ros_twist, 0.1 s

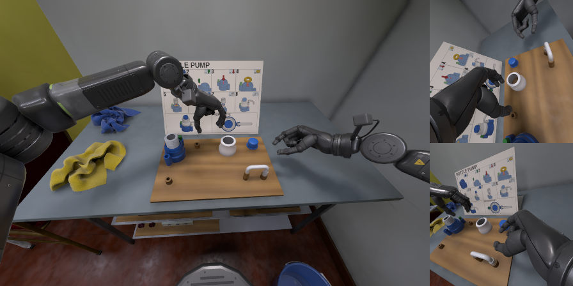R 467 -227 114, 0 82 -57, 100 0 0, 13, tips 15 27 124, 15 67 126, 7 44 74, -10 40 66, -21 39 60. L 548 -8 139, 0 0 -100, -42 91 0, 59, tips 15 -10 124, 24 -84 125, 6 -83 125, -10 -41 64, -22 -40 58. Base. Head -3 37. Camera 150 -6 463, 70 -4 -71, -5 -100 1

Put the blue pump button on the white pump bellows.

right_twist: {linear: {x: 0.000, y: 0.000, z: 0.000}, angular: {x: 0.00, y: 0.00, z: 0.00}}
right_gripper: {position: 0.012}
right_thumb: {thumb_x: 0.000, thumb_y: 0.000, thumb_z: 0.000}
right_index: {index_x: 0.000, index_y: 0.000, index_z: 0.000}
right_middle: {middle_x: 0.000, middle_y: 0.000, middle_z: 0.000}
right_ring: {ring_x: 0.000, ring_y: 0.000, ring_z: 0.000}
right_little: {little_x: 0.000, little_y: 0.000, little_z: 0.000}
left_twist: {linear: {x: 0.030, y: -0.220, z: -0.055}, angular: {x: -0.07, y: 0.05, z: 0.07}}
left_gripper: {position: 0.059}
left_thumb: {thumb_x: 0.000, thumb_y: 0.000, thumb_z: 0.000}
left_index: {index_x: 0.000, index_y: 0.000, index_z: 0.000}
left_middle: {middle_x: 0.000, middle_y: 0.000, middle_z: 0.000}
left_ring: {ring_x: 0.000, ring_y: 0.000, ring_z: 0.000}
left_little: {little_x: -0.001, little_y: 0.010, little_z: 0.012}
cmd_vel: {linear: {x: 0.000, y: 0.000}, angular: {z: 0.00}}
head: {pan: 0.00, tilt: 0.00}
